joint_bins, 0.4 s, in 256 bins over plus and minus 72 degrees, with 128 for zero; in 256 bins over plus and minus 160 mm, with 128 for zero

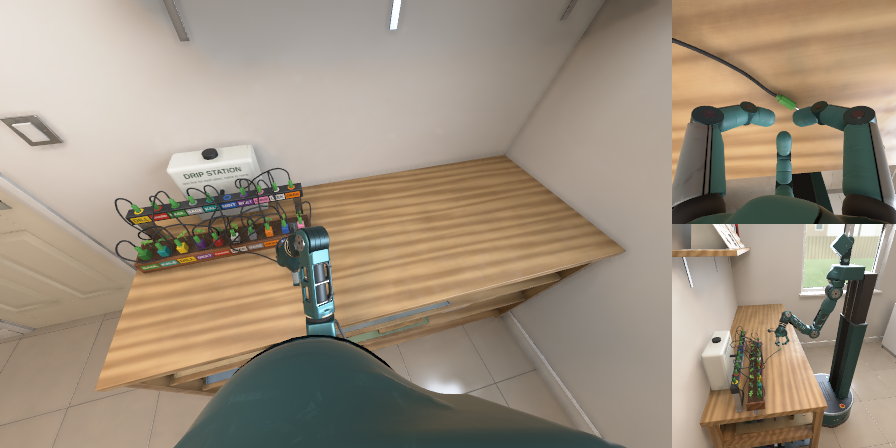R joints 7 14 118 34 -102 137, 473 15 53, 7 -1 -100, -62 -79 -4, 24, tips 0 -20 137, 17 10 136, -17 10 137. Torso joints 640. Base. Camera 104 -18 710, 62 -15 -77, -24 -97 0

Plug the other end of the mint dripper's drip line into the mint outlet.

127 128 123 126 129 130 41 128 128 128 128 128 128 128 128 128 128 128 128 128
